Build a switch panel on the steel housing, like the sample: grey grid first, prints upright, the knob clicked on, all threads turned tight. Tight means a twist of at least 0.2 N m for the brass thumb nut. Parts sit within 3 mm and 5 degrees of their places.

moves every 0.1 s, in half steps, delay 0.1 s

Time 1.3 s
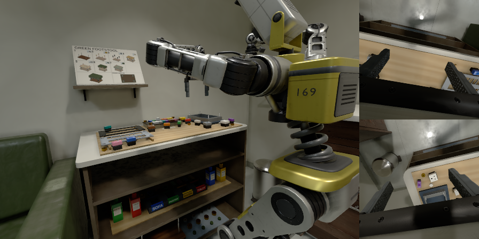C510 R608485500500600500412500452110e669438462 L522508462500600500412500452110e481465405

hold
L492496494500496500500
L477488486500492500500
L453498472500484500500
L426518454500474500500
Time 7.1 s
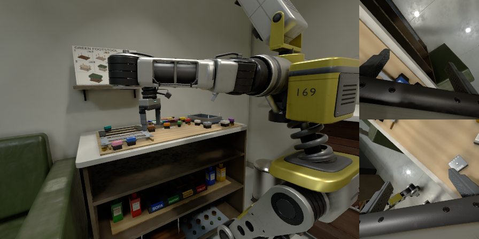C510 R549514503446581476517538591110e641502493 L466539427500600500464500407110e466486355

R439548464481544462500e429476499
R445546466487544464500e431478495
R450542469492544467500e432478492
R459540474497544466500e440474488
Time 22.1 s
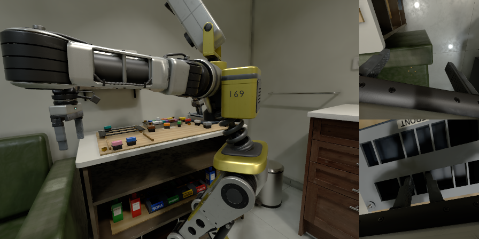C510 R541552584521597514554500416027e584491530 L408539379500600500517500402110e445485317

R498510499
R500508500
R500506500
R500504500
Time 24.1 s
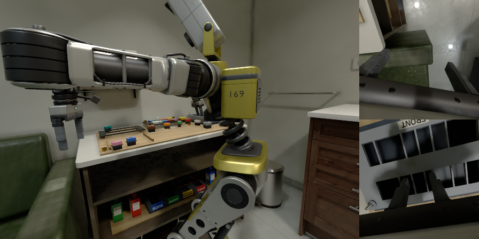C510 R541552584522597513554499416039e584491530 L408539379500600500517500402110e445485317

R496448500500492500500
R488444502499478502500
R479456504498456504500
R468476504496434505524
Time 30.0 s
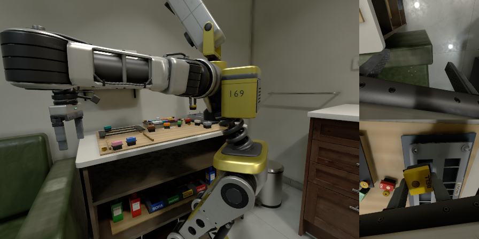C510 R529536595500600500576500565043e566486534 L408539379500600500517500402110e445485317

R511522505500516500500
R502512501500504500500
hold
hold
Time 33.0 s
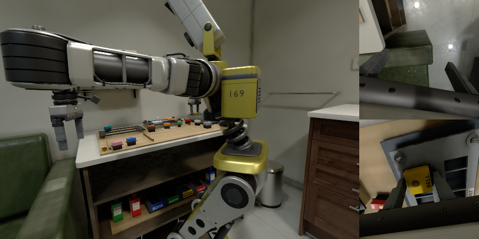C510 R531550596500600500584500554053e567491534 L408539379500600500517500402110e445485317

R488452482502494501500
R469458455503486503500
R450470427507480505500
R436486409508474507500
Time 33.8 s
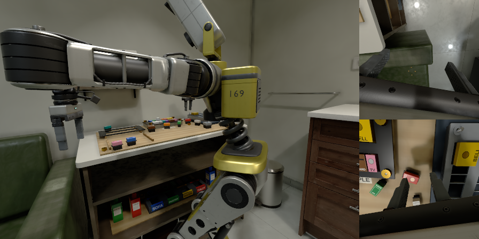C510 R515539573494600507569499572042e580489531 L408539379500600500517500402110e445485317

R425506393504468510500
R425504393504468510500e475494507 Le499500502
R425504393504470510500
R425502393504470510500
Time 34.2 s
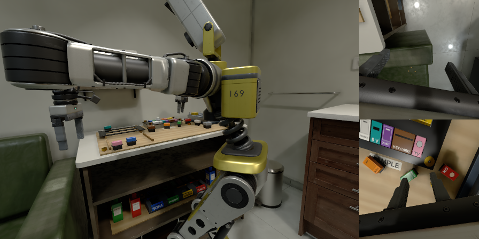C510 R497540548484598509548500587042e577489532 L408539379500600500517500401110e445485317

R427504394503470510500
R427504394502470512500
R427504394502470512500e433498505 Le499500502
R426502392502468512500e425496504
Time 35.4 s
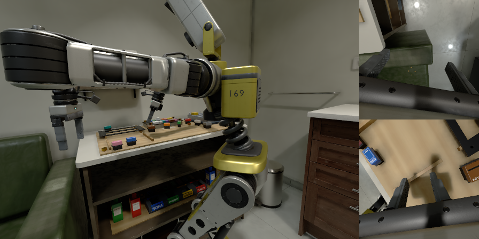C510 R449542477458590493482500598042e528492528 L408539379500600500517500402110e445485317

R429500393495468511500e420504448
R429500393495468511500
R429504393495470513500
R430512396495472513500
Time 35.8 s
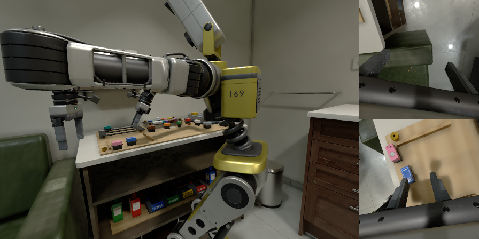C510 R434543454454586480460500592042e510493516 L408539379500600500517500402110e445485317

R442518409494476508500
R460526438495482507500
R478526469498490504500
R490516492
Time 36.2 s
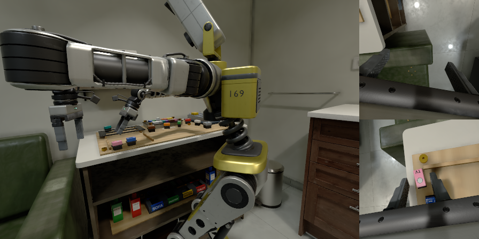C510 R422546435453583469445500584042e498499503 L408539378500600500517500402110e445485317

R497504501499500502500
hold
hold
hold
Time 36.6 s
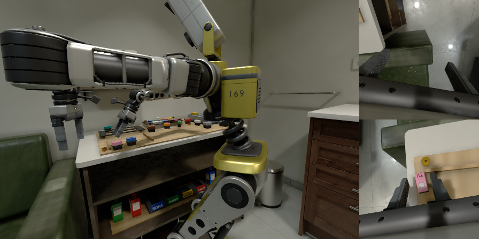C510 R421548433453582467443500582042e498500502 L408539379500600500517500402110e445485317

R500514500500498500500
R502528501500496500500
R502536501501496498500
R499534502
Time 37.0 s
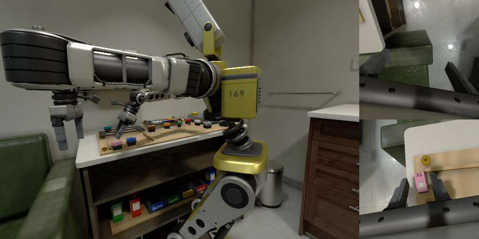C510 R421551433453582466441500581042e498502502 L408539379500600500517500402110e445485317

R500526500
R500518500
R500510500
hold
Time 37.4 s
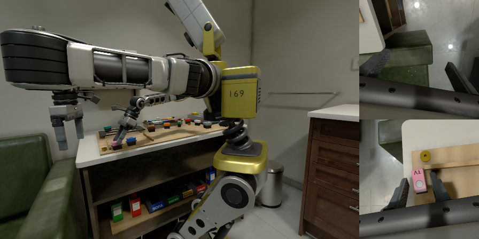C510 R421557433454582466441500581042e498505501 L408539379500600500517500402110e445485317

hold
R500498500499500502460
R500498500499500502460
R500500500500500500470
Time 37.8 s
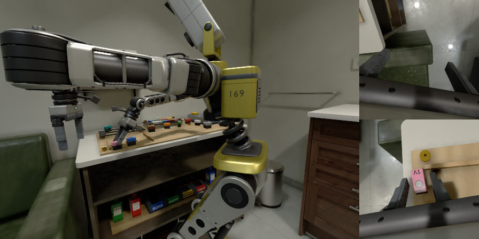C510 R421557433454582466441500581030e498505501 L408539379500600500517500402110e445485317

hold
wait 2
R500490500
R500478500
R503462503500502500500
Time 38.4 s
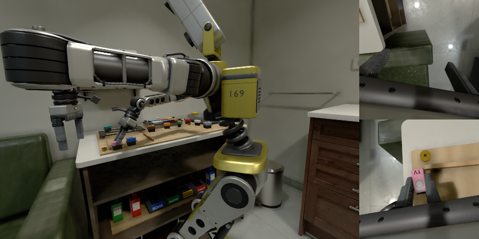C510 R421557433454582466441500581022e498505501 L408539379500600500517500402110e445485317

R506448511500506500500
R518434531500514500500
R533432552500526500500e527450544
R547452580500540500500e548460561
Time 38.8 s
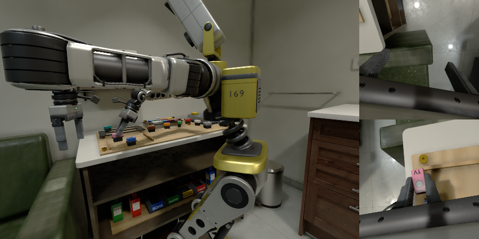C510 R423546436452582469445500584022e500499505 L408539378500600500517500402110e445485317

R560476600500550500500
R567492610501554498500
R569494611501556498500
R569496611500556500500
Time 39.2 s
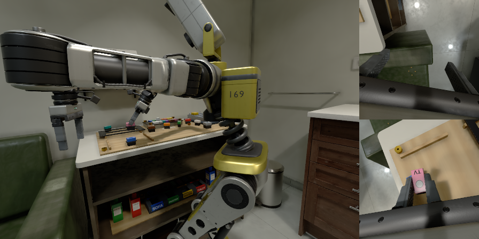C510 R435539456444582487477500597022e512493518 L408539379500600500517500402110e445486317

R570496613500556500500
R572496614501556498500e577492538
R573496612501558498500e579488535
R573496612500558500500e581492529
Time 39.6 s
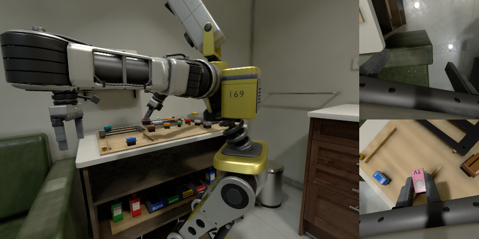C510 R450538480443582510518500598022e529493528 L408539379500600500517500402110e445486317

R575496613501556498500
R576496611501556498500
R576496611501556498500
R576496611501556498500
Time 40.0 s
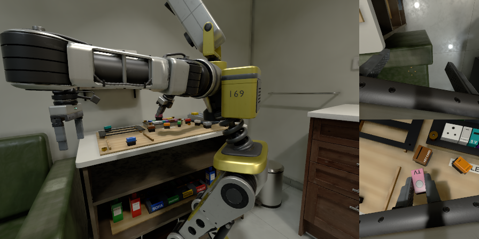C510 R466536504452582533557500582022e547492533 L408539379500600500517500402110e445486317

R576494609500556500500e574490504
R577494607500556500500
R580494606500556500500
R580494606501556498500
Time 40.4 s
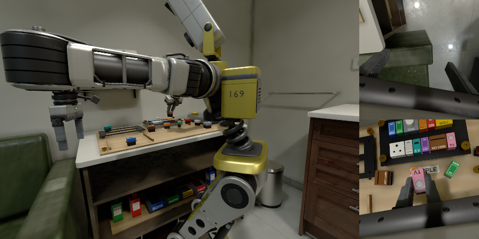C510 R483535528470582549585500552022e563490534 L408539379500600500517500402110e445486317

R578494605501556498500
R578494605500556500500
R579494604500556500500
R579496602501556498500
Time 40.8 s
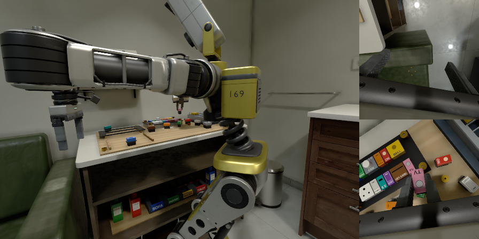C510 R498534548490582556598500518022e575491533 L408539379500600500517500402110e445486317

R577494601503554499500
R577492601502554501500
R577494601500556500500e499494502
R576496598500556500500e487494505
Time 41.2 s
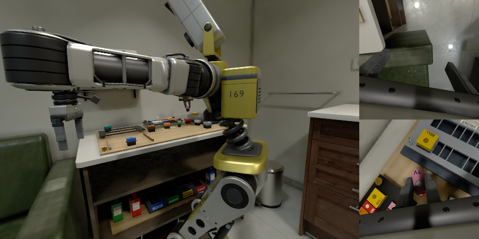C510 R517533573516582555596500471022e579491531 L408539379500600500517500402110e445486317

R575496598503554499500e477496508
R575500598503554499500e466500510
R573504595500554500500e452500511
R561514583500546500500e442502511
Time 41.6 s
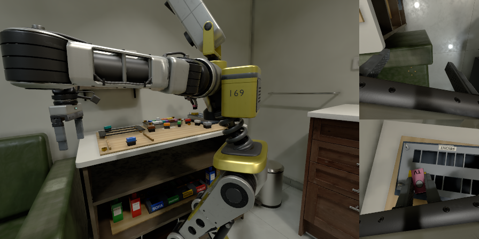C510 R534532594538582543575500434022e575490533 L408539378500600500517500402110e445485317

R547524565503534499500
R525526538503520499500
R510522517503508499500
R500512504
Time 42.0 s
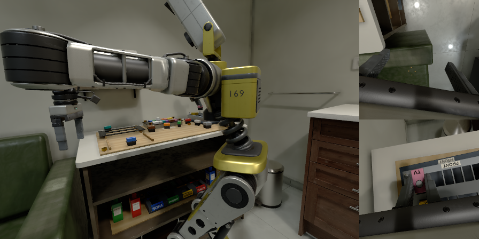C510 R545536608548582531555500417022e563491534 L408539379500600500517500402110e445485317

hold
hold
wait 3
R497500501
hold
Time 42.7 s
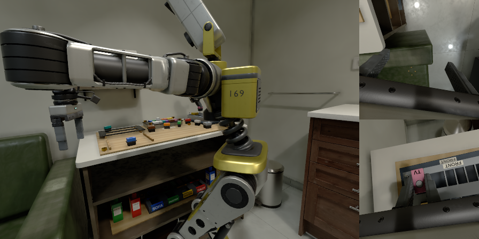C510 R545538609548582531554500416022e563492534 L408539379500600500517500402110e445485317

hold
hold
R500506500
R500516500
R501524498
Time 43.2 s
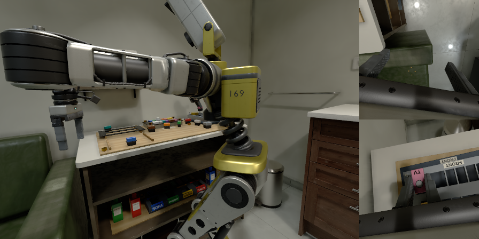C510 R545539609548582531554500416022e562492534 L408539379500600500517500402110e445485317

R501528498
R500528500
R498528499
R500526500
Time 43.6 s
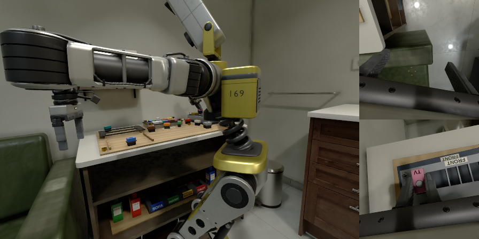C510 R545543609548582531554500416022e562494534 L408539379500600500517500402110e445485317

R500524500
R500518500
R500512500
R500506500
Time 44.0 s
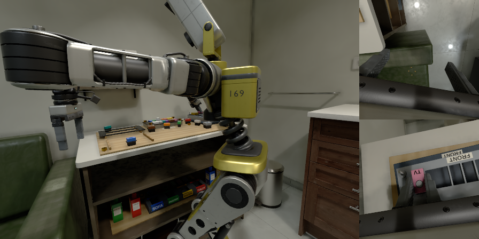C510 R545549609548582531554500416022e561495534 L408539379500600500517500402110e445485317

hold
hold
R500500500
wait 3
R500502500500500500510
hold
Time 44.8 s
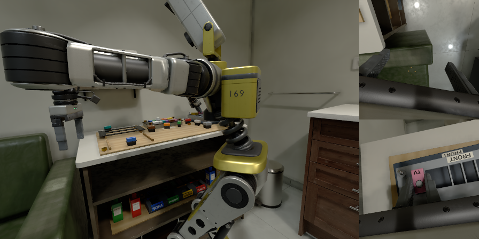C510 R545550609548582531554500416022e561496534 L408539379500600500517500402110e445485317

hold
hold
R500496500
R500488500
R500476500
